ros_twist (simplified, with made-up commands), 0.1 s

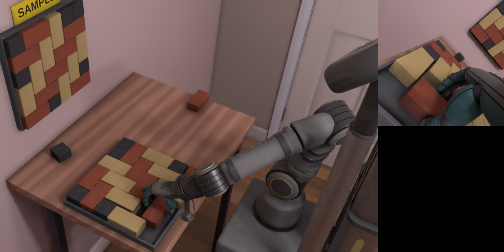R 323 267 36, 14 1 -99, 99 0 14, 50, tips 13 8 105, 18 71 105, 4 70 105. Base. Camera -24 886 940, 31 -69 -66, -88 -47 7

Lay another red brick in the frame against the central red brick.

twist: {linear: {x: 0.040, y: -0.003, z: 0.009}, angular: {x: -0.05, y: -0.36, z: -0.01}}
gripper: {position: 0.050}
thumb: {thumb_x: 0.000, thumb_y: 0.000, thumb_z: 0.000}
index: {index_x: 0.000, index_y: 0.000, index_z: 0.000}
middle: {middle_x: 0.000, middle_y: 0.000, middle_z: 0.000}
cmd_vel: {linear: {x: 0.000, y: 0.000}, angular: {z: 0.00}}
